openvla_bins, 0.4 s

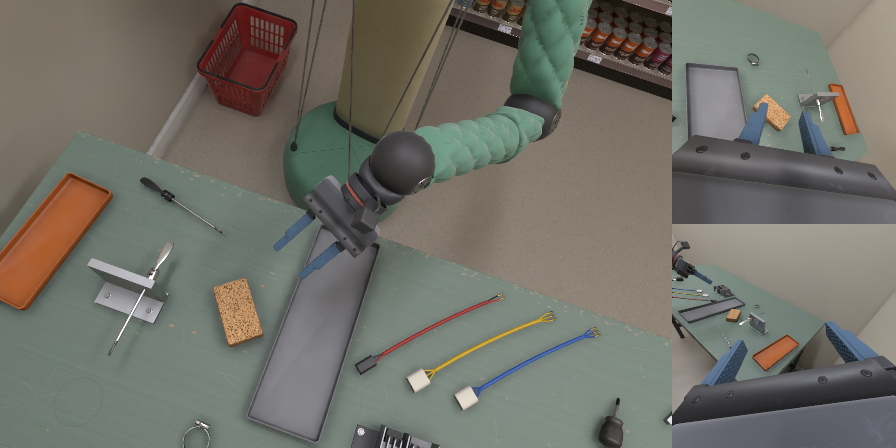R -555 -381 641, 24 96 -15, -80 11 -59, 110. L -61 49 675, -73 63 25, -66 -74 -6, 44. Camera 847, 11 -41 -91

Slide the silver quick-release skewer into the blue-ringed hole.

128 128 128 128 128 128 255 70 128 143 143 144 99 103
